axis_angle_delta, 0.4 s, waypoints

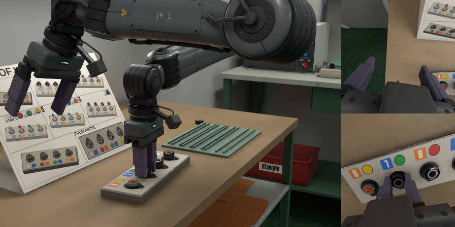R 242 51 40, 1 -4 -100, 0 -100 4, 28. L 326 294 228, 42 11 -90, -12 -98 -18, 94. Base. Camera -308 916 430, 47 -85 -24, -87 -49 0

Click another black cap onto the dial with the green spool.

right position: -0.1 0.0 0.2; rotation: 0.91 -0.36 -0.22 0.5; gripper: 0.1
left position: 0.0 0.0 0.0; rotation: -0.66 0.74 0.14 0.4
base: 0.0 0.0 0.0
